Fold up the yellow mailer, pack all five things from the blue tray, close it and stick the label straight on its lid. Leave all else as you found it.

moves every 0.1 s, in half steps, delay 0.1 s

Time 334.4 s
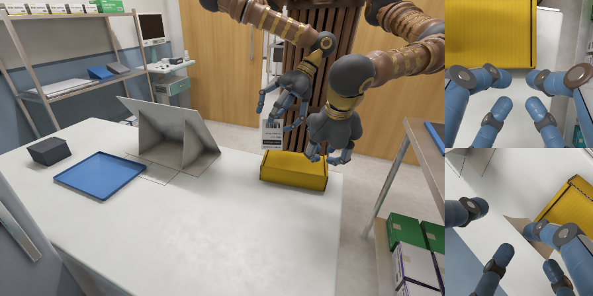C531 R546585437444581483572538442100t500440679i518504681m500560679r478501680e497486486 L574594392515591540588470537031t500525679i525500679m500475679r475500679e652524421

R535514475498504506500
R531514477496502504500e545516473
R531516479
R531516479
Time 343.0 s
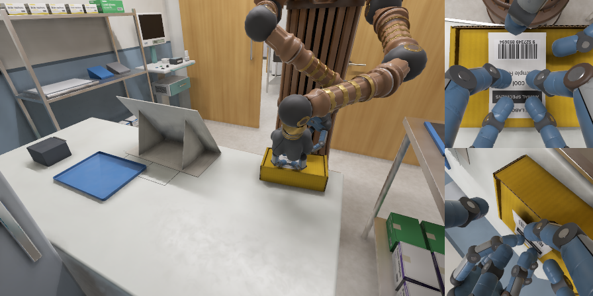C531 R567611441428557461561526425100t500440679i518504681m500560679r476500679e534510468 L558616418518585550587462532029t500525679i525500679m499476679r476500679e637539429

R513490534512500496500 Lm496485506
R509494522510502498500
R502496510 Lm497485506
hold
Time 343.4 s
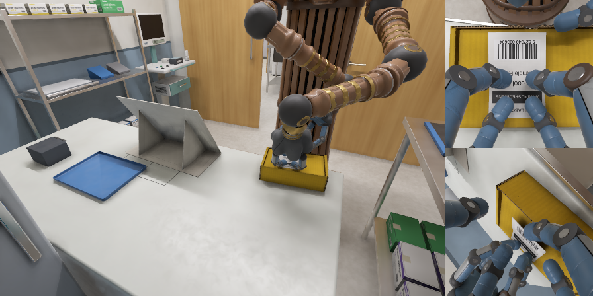C531 R570610446430562465562530427100t500440679i518504681m500560679r476500679e534508468 L558616418518585550587463532029t500525679i525500679m499476679r475500679e638539429

Lr487494505
Lm497484505
Lr486494505
R494492510504500498500e492480500 L502508504
R481474533514498494500e466454509 L500500504m497484506e492496502
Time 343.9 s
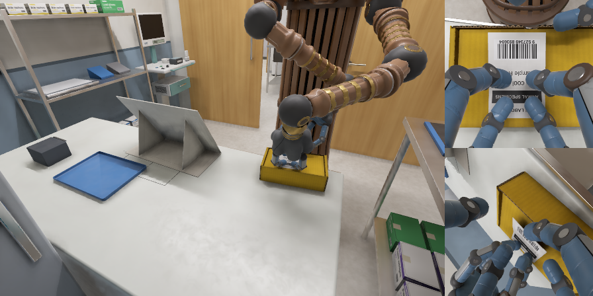C531 R570609447429562466562530427100t500440679i518504681m500560679r476500679e534508468 L558616418518585550587462532030t500525679i525500679m499476678r476499679e638539429

R461462545522496487500e425442522 L500492504m498485506
R439464542521490479500e385434542 L502488506496500500500
R423474534517484473500 L504490512494500502500r492498503
R419478527513482472500 L506490516492500502500m500495502r495500502
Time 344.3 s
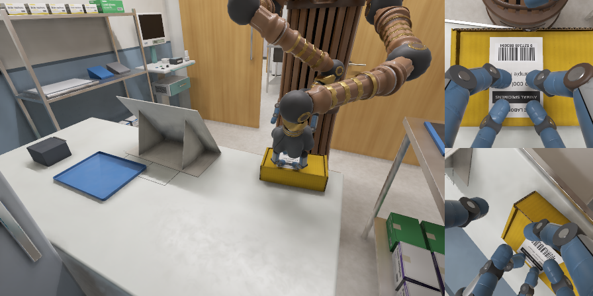C531 R560603455439574471570532436100t500440679i518504681m500560679r476500679e520496472 L558614419518586548587463533039t500525679i525500679m498466683r467495682e639538428

R423482522511482472500 L511492520488500504500m501500500r500500501
R425486520509482474500e371446604 L515492522486500504500m501506498r507504498
R427486518509482474500e382448616 L515492522486500504500m502511496r510505496
R429486518509484474500e386452628 L513492520488500504500m502511496r510505496
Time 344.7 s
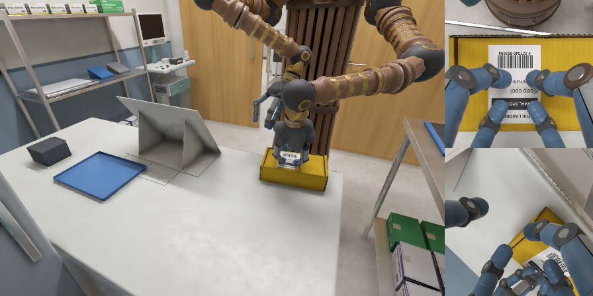C531 R544600459460587471583521449100t500440679i518504681m500560679r476500679e490484492 L560612422515590540588469536040t500525679i525500679m498466683r467496683e648538426

R426486516507484474500e398456635 L513492518488500504500
R426486514507482474500e416458637 L513494518490500504500
R430488514507482474500 L508496512494500504500r501500499
R438490514507486478500e444486616 Lm500501499
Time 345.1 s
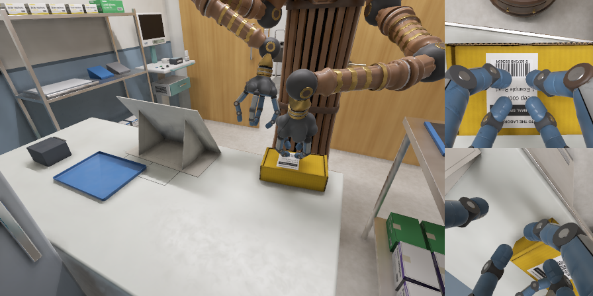C531 R529598463481594472592507461100t500440679i518504681m500560679r476500679e469473520 L562611426512594532589475538031t500525679i525500679m500475680r475500679e656538424

R464494507504492486500e468502569
R490498500e489506522
Re500506498
hold
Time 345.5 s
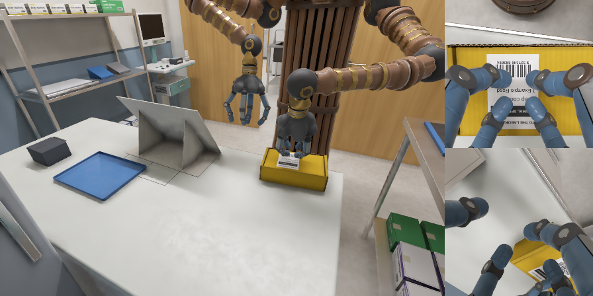C531 R522597464491596474594499466100t500440679i518504681m500560679r476500679e461471537 L562611426512594532589476539030t500525679i525500679m500476679r475500679e657538424

hold
hold
R502498504 L502498502
L504498502
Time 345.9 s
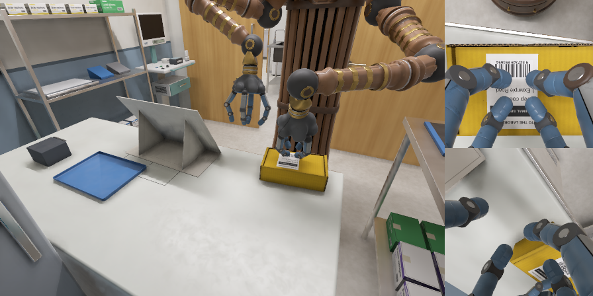C531 R523597464491596474594500466100t500440679i518504681m500560679r476500679e461471536 L562611426512594532589476538030t500525679i525500679m500476679r475500679e657538424

R504500502
hold
hold
L502502502
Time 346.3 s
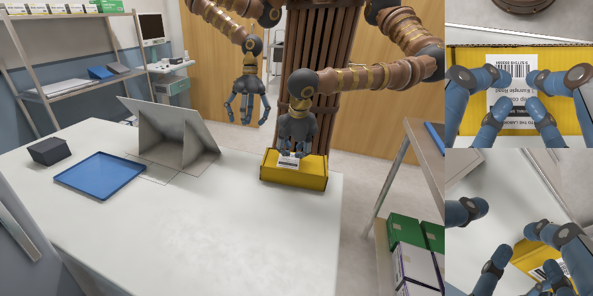C531 R523597464491596474594499466100t500440679i518504681m500560679r476500679e461471536 L562611426512594532589476538030t500525679i525500679m500476679r475500679e657538424

L504516506504500498500
L506532508506500498500
L504532500504498498500e486512506
L500522486e482500503
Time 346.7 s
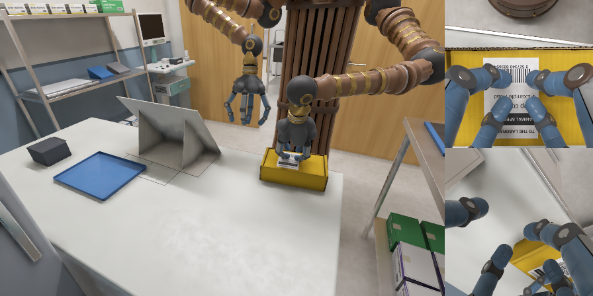C531 R523597464491596474594499466100t500440679i518504681m500560679r476500679e461471536 L563616427513593535589473538030t500525679i525500679m500476679r475500679e656541425

L493510470500500500500
L489504458m498496502r497498502
L483502457m497494503r495497503
L479502465m496493504r494497504
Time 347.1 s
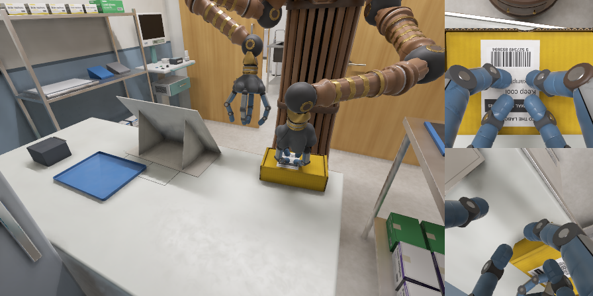C531 R523597464491596474594500466100t500440679i518504681m500560679r476500679e461471536 L560617420513592536588473538026t500525679i525500679m502480676r480502676e652540425

L476502487m496492504r492496504
L478504511m496491504r491496504
L493506534m497490505r491494504
L510508552m499489505r491494504e520512499
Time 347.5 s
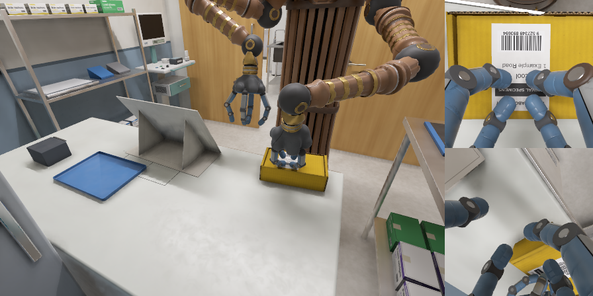C531 R523597464491596474594500466100t500440679i518504681m500560679r476500679e461471536 L556617418513593535588473538026t500525679i525500679m498479677r478502678e645538427

L520510559m500489505r492495504e530516499
L524510561m501489505e530520501
L524512561r492499504e528524503
L524512559m502490504r492501504e524522503
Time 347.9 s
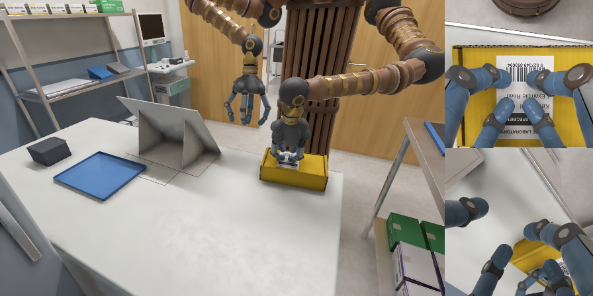C531 R523597464491596474594499466100t500440679i518504681m500560679r476500679e461471536 L559616429513593534589474539030t500525679i525500679m497476678r476496678e651540426

L528512553m502491504r492502504
L531512541m502491504
L533512517m502492504r492503504
L530512493
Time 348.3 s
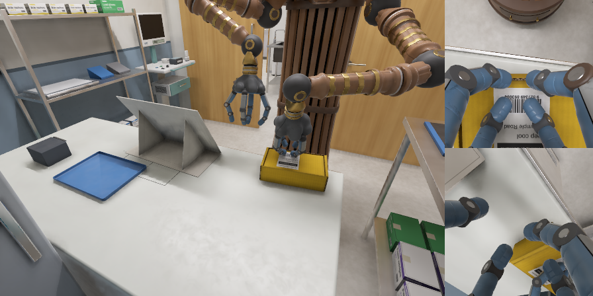C531 R523597464491596474594499466100t500440679i518504681m500560679r476500679e461471536 L563617438512593534589475539031t500525679i525500679m500474679r476497679e658543426

L515510472r491503503
L501510458m496494503r491502504
L491508452m495494503r490500504e470488499
L489506456e468486499
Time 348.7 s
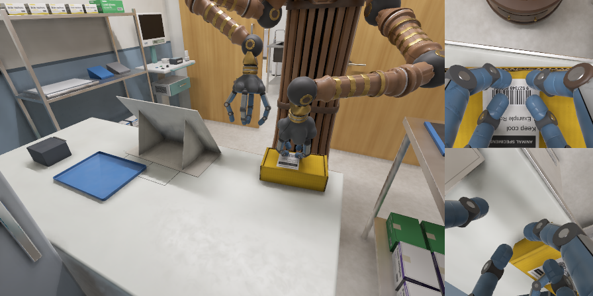C531 R523597464491596474594500466100t500440679i518504681m500560679r476500679e461471536 L565617432512593535589474538030t500525679i525500679m507476679r477504678e659543426

R502498500 L493506472m494492503r489496504
L500508490m493491503r489495504
Lm492491503
Lm491491504r489494505
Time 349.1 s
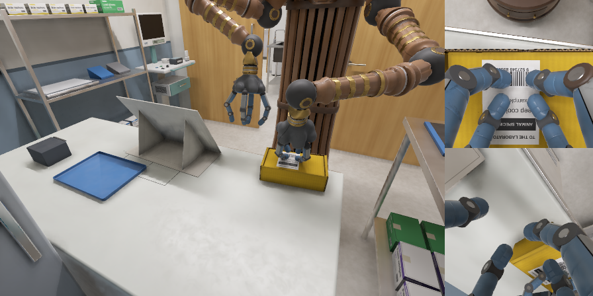C531 R523597464491596474594499466100t500440679i518504681m500560679r476500679e461471536 L563617427513592536589473538029t500525679i525500679m506476678r476505678e656541425

Rt500503500i515498500m500497500r482500500 L506502498t500503500i503500500m490487504r485493504
Rt500508500i527496498m500491500r480500500 L506482498t500508500i508500499m489480503r478492503
Rt500512500m500488500 L510458498498500500500t500514500i514500500m490473502r471492502
Rt500512500i517498498m500488500 L534446501490500504500t500517500i517500500m495471499r473496499
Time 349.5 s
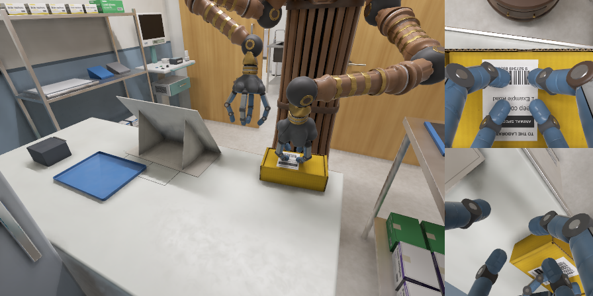C531 R523597464491596474594499466090t500445679i533501680m500555679r461500679e461471536 L563614427513593535588473538046t500530679i529500678m496464681r463498681e656540425

Rt500502499i498500497m500494498r505500497 L564444502480500509500m504491498r493501498e584470483
Rt500501500i502500500m500498500r499500500 L590448501474500509500i508500500m506502498r504504498
Rt500502500m500498500r498500500 L604452501470500511500m506509499r509504499
L608456501468500511500e628474504
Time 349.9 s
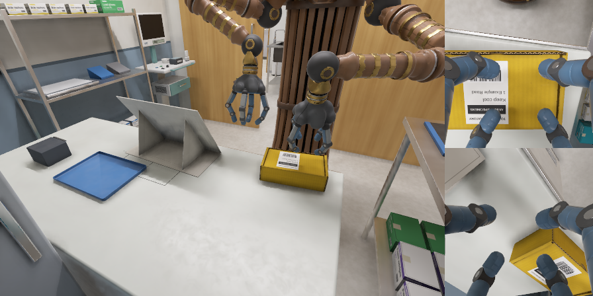C531 R523597464491596474594499466075t500451678i540500678m500546678r460500678e461471536 L575604426508597522590483541076t500545679i543500679m497449679r449498680e673535422

L608456499468500511500
L606456499468500509500
L602460501470500509500
L584466499476500507500e595478529
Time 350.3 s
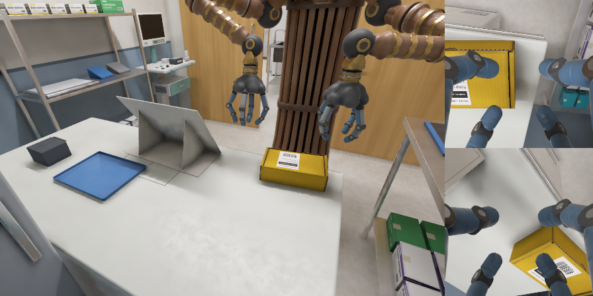C531 R523597464491596474594499466070t500455679i544500679m500545679r455500679e461471537 L600594425498600494590504543070t500545679i545500679m500455679r455500679e703529425

L562476500484500504500e567480524
L532488501492500502500
hold
L500498500500500498500
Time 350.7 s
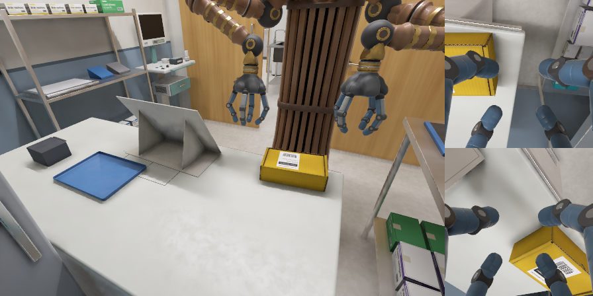C531 R523597464491596474594500466070t500455679i544500679m500545679r455500679e461471536 L611589424493598484590513542070t500545679i545500679m500455679r455500679e720526431

hold
L500498502
hold
hold
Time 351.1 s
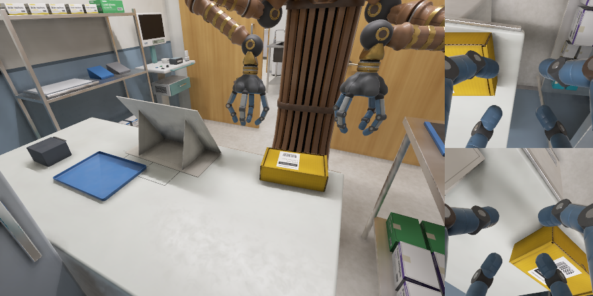C531 R523597464491596474594500466070t500455679i544500679m500545679r455500679e461471536 L611589424494599484590512542070t500545679i545500679m500455679r455500679e719526430

hold
hold
hold
hold
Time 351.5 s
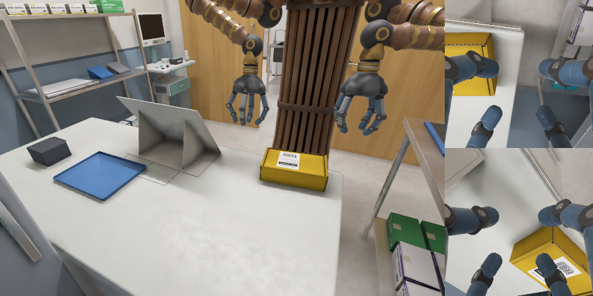C531 R523597464491596474594500466070t500455679i544500679m500545679r455500679e461471536 L611589424494599484590512542070t500545679i545500679m500455679r455500679e719526430

hold
hold
hold
hold
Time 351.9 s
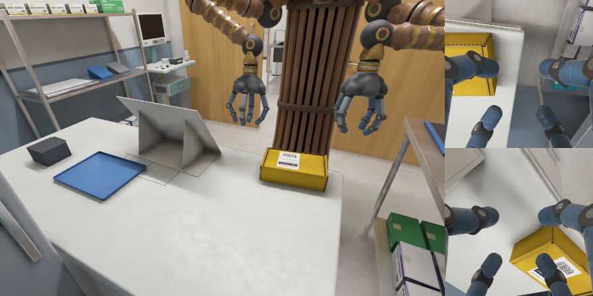C531 R523597464491596474594500466070t500455679i544500679m500545679r455500679e461471536 L611589424494599484590512542070t500545679i545500679m500455679r455500679e719526430

done
